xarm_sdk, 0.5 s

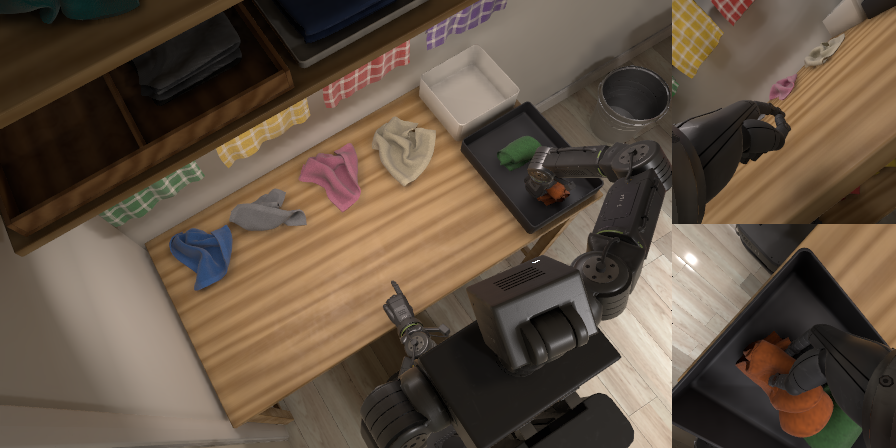R 377 -522 850, 0 -76 -66, -1 66 -76, 11, tips 13 24 105, 16 48 106, 3 46 105, -11 43 103, -23 43 92. L 326 33 845, 37 -4 -93, -92 10 -37, 0, tips 28 -65 79, 25 -93 102, 5 -34 54, -8 -32 49, -19 -32 46. Base. Camera 57 228 2288, 36 -11 -93, -51 -85 -10
right.set_servo_cartesian([376.6, -521.7, 850.0, -131.0, -0.3, -179.6])
right.set_gripper_position(112)
right.move_thumb(13.4, 24.1, 105.1)
right.move_index(16.4, 48.3, 105.8)
right.move_middle(3.1, 46.3, 104.7)
right.move_ring(-10.6, 42.5, 102.5)
right.move_little(-22.9, 42.7, 92.2)
left.set_servo_cartesian([326.3, 32.7, 845.1, -158.2, -0.1, -96.3])
left.set_gripper_position(0)
left.move_thumb(27.6, -65.2, 79.0)
left.move_index(24.6, -92.7, 101.9)
left.move_middle(4.9, -33.7, 54.1)
left.move_ring(-8.2, -31.9, 49.3)
left.move_little(-18.7, -31.7, 45.5)
base.move(0.0, 0.0, 0.0)

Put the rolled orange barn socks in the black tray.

right.set_servo_cartesian([376.0, -514.9, 848.0, -151.6, -0.1, -180.1])
right.set_gripper_position(157)
right.move_thumb(12.2, 26.4, 104.4)
right.move_index(17.7, 53.7, 105.0)
right.move_middle(3.2, 54.1, 105.3)
right.move_ring(-9.9, 55.7, 101.6)
right.move_little(-23.9, 55.4, 92.0)
left.set_servo_cartesian([326.2, 32.7, 845.2, -158.2, -0.2, -96.3])
left.move_index(24.1, -91.7, 101.9)
left.move_middle(4.9, -33.7, 54.0)
left.move_ring(-8.2, -31.7, 49.4)
left.move_little(-18.6, -31.7, 45.5)
base.move(-0.1, -0.1, 0.0)
